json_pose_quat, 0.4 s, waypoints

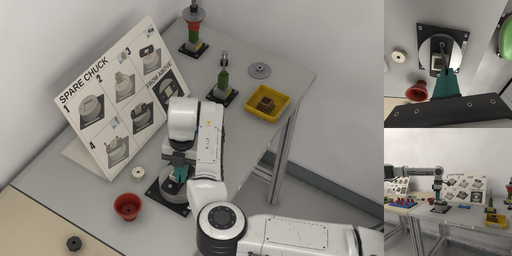R 809 -321 99, 2 14 -99, -99 16 1, 4. Base. Camera 725 520 1320, 4 -64 -77, -100 -7 0
{"arm": {"position": [0.809, -0.321, 0.099], "rotation": [0.050, -0.646, 0.760, 0.048], "gripper": 0.004}, "base": [0.000, 0.000, 0.000]}

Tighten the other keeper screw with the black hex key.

{"arm": {"position": [0.836, -0.333, 0.099], "rotation": [0.062, -0.449, 0.891, 0.029], "gripper": 0.000}}
